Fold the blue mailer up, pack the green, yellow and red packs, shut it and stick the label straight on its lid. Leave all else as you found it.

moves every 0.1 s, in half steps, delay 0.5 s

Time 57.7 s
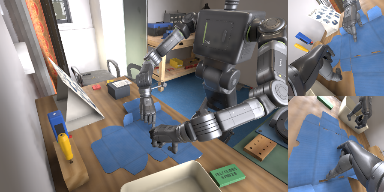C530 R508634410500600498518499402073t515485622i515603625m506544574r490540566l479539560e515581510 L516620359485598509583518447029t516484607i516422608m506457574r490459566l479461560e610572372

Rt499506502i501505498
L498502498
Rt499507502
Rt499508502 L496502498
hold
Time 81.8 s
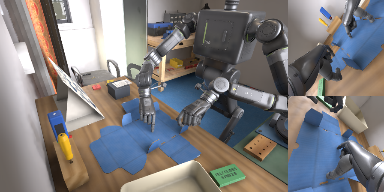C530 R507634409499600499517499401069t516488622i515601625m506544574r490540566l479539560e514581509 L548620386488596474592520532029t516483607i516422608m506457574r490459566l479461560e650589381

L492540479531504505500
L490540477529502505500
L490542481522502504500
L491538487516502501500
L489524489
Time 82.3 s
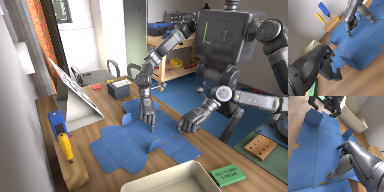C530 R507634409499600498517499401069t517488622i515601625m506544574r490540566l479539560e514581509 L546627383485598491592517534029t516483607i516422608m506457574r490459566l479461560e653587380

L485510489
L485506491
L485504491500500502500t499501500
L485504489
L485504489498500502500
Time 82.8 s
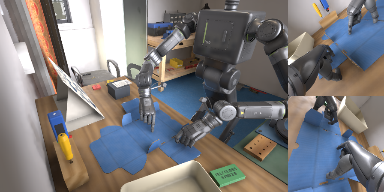C530 R507634409499600498517499401069t517488622i515601625m506544574r490540566l479539560e514581509 L545637380482598511593513535029t516483607i516422608m506457574r490459566l479461560e654585378

Lt498497499
Lt497496499
L490506495
Ri504491502 Lt497495499
Lt496495499
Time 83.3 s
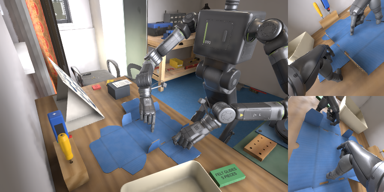C530 R507634409499600498517499401069t516488622i515601625m506544574r490540566l479539560e514581509 L542637377482598513593513535032t518487608i516422608m506457574r490459566l479461560e651585377

R507538511 Lt496495498
Ri505490503
Lt497495498
hold
L492500497492500499500t497495499
Ri506490502 L490494499485502493500
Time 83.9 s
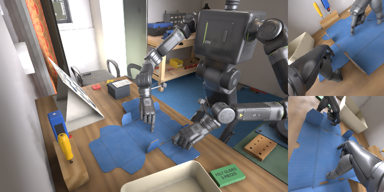C530 R507634409499600499517499401069t516488622i514601625m506544574r490540566l479539560e515581509 L542637377482598512593513535031t517486608i516422608m506457574r490459566l479461560e650585377

Ri506491502 L488488501479504486500
L486484503472502482500t498496498
Ri506490503 L486482505468500481500t499496498
L486480505468500481500
Ri507490503 L486484503479500486500t500496498
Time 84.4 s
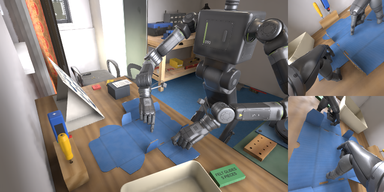C530 R507634409499600499516499401069t517488622i514601625m506544574r490540566l479539560e515581509 L542637377482598510593513535029t516484607i516422608m506457574r490459566l479461560e650585377

L488488501489500493500
Lt501496497
L492494499
Lt501497497
Lt501497497
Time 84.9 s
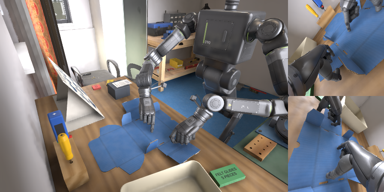C530 R507634409499600499516499401069t517488622i514601625m506544574r490540566l479539560e514581509 L541635377496599490595507532029t514484607i516422608m506457574r490459566l479461560e643588378

Rt501504500
Lt501498497
hold
L488492501496502496500t502498498
Rt501504501 L486488501485502489500
L484486505476502484500t501499498
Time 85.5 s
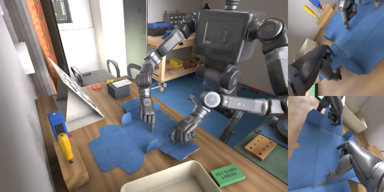C530 R507634409499600498516499401069t517488622i516601625m506544574r490540566l479539560e514581509 L541634377501599483595504531028t515483607i516422608m506457574r490459566l479461560e641588379

L483484508472502482500e452500502
Rt500504501 L481484510470502483500
L479484512470500483500
L479484514470500483500
L477484516472500482500
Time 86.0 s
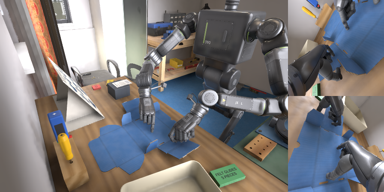C530 R507634409499600498516498401070t517488621i516601625m506544574r490540566l479539560e515581509 L541633377506597477595501530028t517483607i516422608m506457574r490459566l479461560e639588379

L483486516481500490500
L501492512499504506500
Ri505490502 L517496507514506521500
L524496504522506526500t500500498
L526488502522504526500t500503501
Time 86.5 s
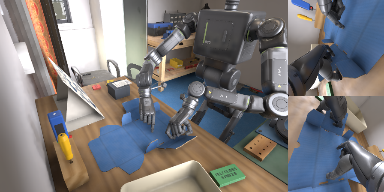C530 R507634409499600498516498401070t517488622i516601625m506544574r490540566l479539560e515581509 L540630379521586453595493529029t516484607i516422608m506457574r490459566l479461560e627589381

Rt499504501 L522476500523502528500t499503501
R507536513i503490503 L518466500523500528500
R507532513 L514462501523500528500
R507530513 L512468501518500522500e549478486
L506484499509500511500e523486490
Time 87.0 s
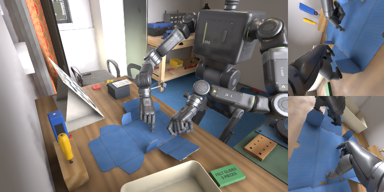C530 R506634409499600498516498401070t517488622i516601625m506544574r490540566l479539560e515581509 L542628382509590458597502525026t517481606i516422608m506457574r490459566l479461560e632589380

R505528514i504491502 Le506496495
hold
hold
hold
hold
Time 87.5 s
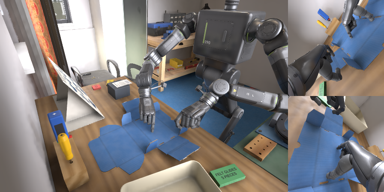C530 R507634409499600499516499401069t516488622i516601625m506544574r490540566l479539560e514581509 L546620383487596475594520527029t516483607i516422608m506457574r490459566l479461560e649584376

R505520512i503490502
R507514513 L500500502
R514514519e497500516 L507498511
R520514526502496500500e498502522 L516498521500498500500
R523514532 L520498524
R523516532 L520500524
R516522525t504500500i501493502 L511500515
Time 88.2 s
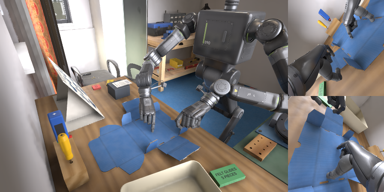C530 R507634410499600499517499401068t516489622i516601625m506544574r490540566l479539560e514582510 L546620382487596475594520527029t516483607i516422608m506457574r490459566l479461560e650584375

R507530515
Rt506500500
R503530512i501494501
Ri500494501
Ri500495501
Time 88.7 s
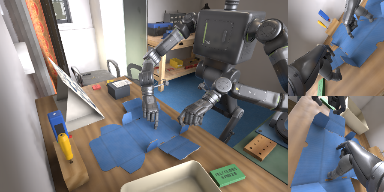C530 R511633414499600498518498402064t513492622i517598626m506544574r490540566l479539560e514582515 L550620387487596475594520528029t516483607i516422608m506457574r490459566l479461560e652584377

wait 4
Ri500496501
hold
hold
Ri500497500
hold
Ri500498500 L498498500500502500500t501497500i501503500
L498496504496514498500t501495500i501505500
Ri500497501 L499494506493528495500
L497494506493534495500t500496500i500505500
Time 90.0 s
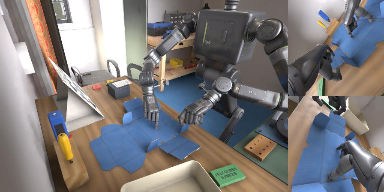C530 R511633414499600498519498402064t513491622i516598626m506544574r490540566l479539560e514582515 L550620388487596475594520528029t516483607i516422608m506457574r490459566l479461560e653584377

Ri500496501 L497494506493534495500i500504500
L497496506492534495500
L497494508492534495500
L497494506493534495500t500500499i500502499
L497494506493534495500t501495498i501507498m500500498r500500498l500500498
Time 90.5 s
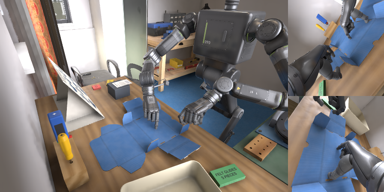C530 R511633414499600498520498402065t512492622i515598625m506544574r490540566l479539560e514582515 L550620388486595474597519517023t517479607i517427608m506457574r490459566l479461560e653582375

L497496506493534495500t501500500i500501500m500500501r499500500l500500499
L497496508493534495500t501496499i501503499m500500499r500500499l500500499
L497498508493534495500t500501501i499496501m500500501r500500501l500500501
L499498508493534495500
Ri501496501 L499500508493534495500
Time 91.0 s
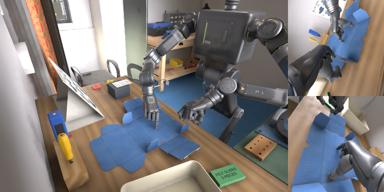C530 R511633414499600498520498402065t512491622i515598626m506544574r490540566l479539560e514582515 L550618390482594472598515485018t516477606i517431607m506457574r490459566l479461560e654574369

L497502508493534495500
L497506506493534495500
L497510506493532495500
L497524506496526496500
L497538506498518496500
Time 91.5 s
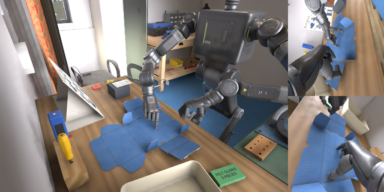C530 R511633414499600498520498402065t512491622i515598626m506544574r490540566l479539560e514582515 L549617392477593472589508455015t517474606i517432607m506457574r490460566l479461559e653566364

L498548502498510498500
L498544502
L500526500
Ri500496501
L498500500
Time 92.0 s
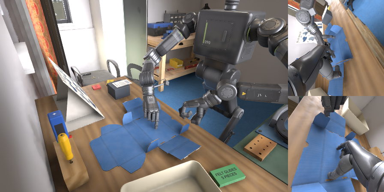C530 R511633414499600498519498402065t513491622i516598626m506544574r490540566l479539560e514582515 L549620394473593474572501431016t517475606i517431608m506457574r490460566l479461560e649563362

L498500500
hold
Lt501495500i501505500
Ri500497501
Lt500496500i500505500
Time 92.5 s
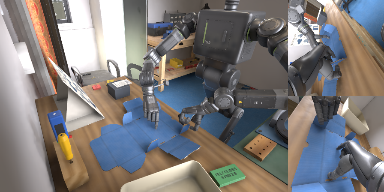C530 R511633414499600498519498402065t513491622i516598626m506544574r490540566l479539560e514582515 L549629394473593474569500428016t517475606i517431608m506457574r490460566l479461560e648565363

Ri500498500 Li500505500
Ri500499500 Lt500499500i501505500
Lt500498500i501505500
Ri501500500 Lt500497500i501505500
Lt500496500i500505500
Lt500496500i500505500
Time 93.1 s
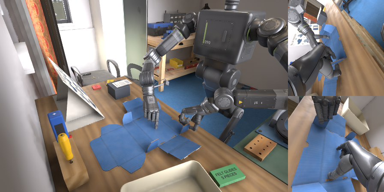C530 R511633414499600498520498402064t512491622i515598626m506544574r490540566l479539560e514582515 L549629394473593474569500428009t518470606i518436608m506457574r490460566l479461560e648565363

Lt500497500i500505500
Lt500497500i501505500
Lt500497500i500501500
Ri500499500 Lt500498498i500503498r500500499
Lt501493494i502508494m500500497r500500497l500500498
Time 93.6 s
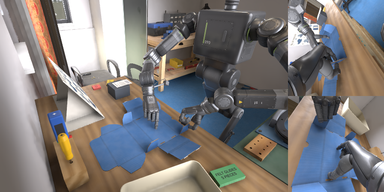C530 R511633414499600498519498402065t513492622i516598626m506544574r490540566l479539560e514582515 L549629394473593474569500428001t518466607i519444608m506457574r490460566l479461560e648565363

Lt502488492i503513491l501500497
Li502513491m500500497r500500497
Lt501487493i501514492m500500497r500500497l501499497
Ri500498501 Lm500500497r500500497
Ri500497501 Lm500500497r500500497l500500498
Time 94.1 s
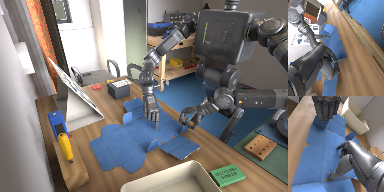C530 R511633414499600498519498402065t513492622i516599625m506544574r490540566l479539560e514582515 L549629394472593474569500428000t518464607i519446609m506457574r490460566l478461560e648565363

Li503513491m500500497r500500497l500500498
L496498496502498498500
L490492495504498496500t503487492m500500497r500499498l500499498
L485488491505500492500
L481486490507500491500e475486490
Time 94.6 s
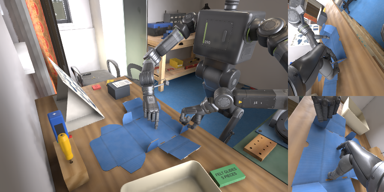C530 R511633414499600498519499402064t513492622i515599625m506544574r490540566l479539560e514582515 L549629395472593474569501428000t517463606i519447608m506457569r490460561l479460555e648565363

L477484486507500489500m500499499r499499499l500499499
L470484483509498487500
L464486479513498487500
Ri502498501 L458490476515498485500t502487493m500499499r500499499
Ri503497501 L456496476517500484500
